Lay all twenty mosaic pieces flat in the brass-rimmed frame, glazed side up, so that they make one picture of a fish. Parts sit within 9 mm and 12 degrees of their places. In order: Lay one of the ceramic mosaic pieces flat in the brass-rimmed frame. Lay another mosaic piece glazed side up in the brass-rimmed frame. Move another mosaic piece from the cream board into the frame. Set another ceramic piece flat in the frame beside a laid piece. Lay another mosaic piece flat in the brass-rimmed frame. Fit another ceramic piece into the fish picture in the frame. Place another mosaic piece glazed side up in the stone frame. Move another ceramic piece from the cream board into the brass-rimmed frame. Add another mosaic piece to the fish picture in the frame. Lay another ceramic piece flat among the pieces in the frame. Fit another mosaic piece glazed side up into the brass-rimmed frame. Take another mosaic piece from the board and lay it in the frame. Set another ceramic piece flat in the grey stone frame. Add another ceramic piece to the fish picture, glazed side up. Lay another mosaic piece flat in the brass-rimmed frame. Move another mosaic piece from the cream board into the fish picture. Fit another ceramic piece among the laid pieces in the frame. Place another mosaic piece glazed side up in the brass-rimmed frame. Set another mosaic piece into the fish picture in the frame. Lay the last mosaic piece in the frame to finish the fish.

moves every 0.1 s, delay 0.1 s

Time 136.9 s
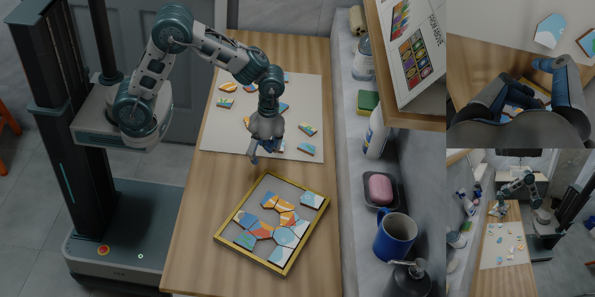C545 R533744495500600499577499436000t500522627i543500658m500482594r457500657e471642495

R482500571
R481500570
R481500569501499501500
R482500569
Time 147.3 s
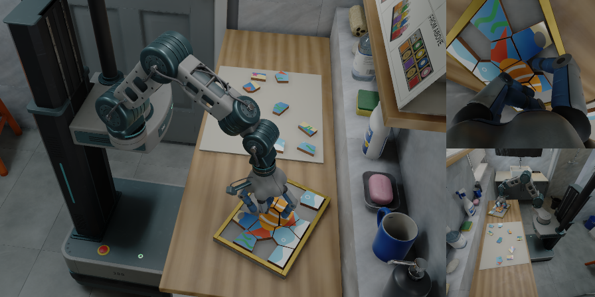C545 R534748441515599494534500594000t500522627i543500657m500482594r457500658e469649474

R500491519501499501500
R501493535
R501495550500498501500e494492521
R501497561500498502500
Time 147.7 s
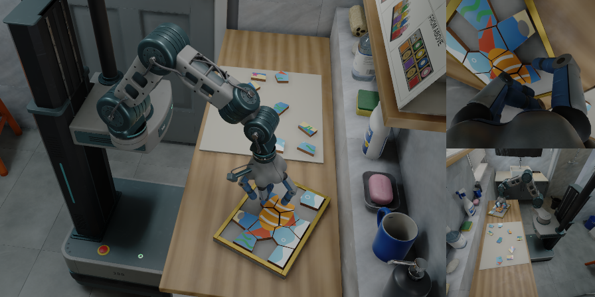C545 R535744451514599495533500594000t500522627i543500657m500482594r457500658e467646478

R500499565501498502500
R501501568501498502500
R501500568501497502500
R501500568501497502500
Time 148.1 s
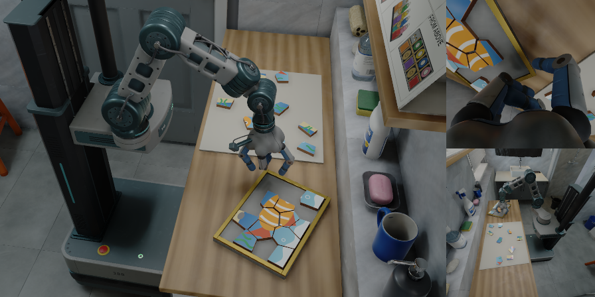C545 R535744479512599496530500595000t500522627i543500657m500482594r457500658e466642489

R501500568501498503500
R500500568501498503500
R500500568501498502500
R500500568501498502500
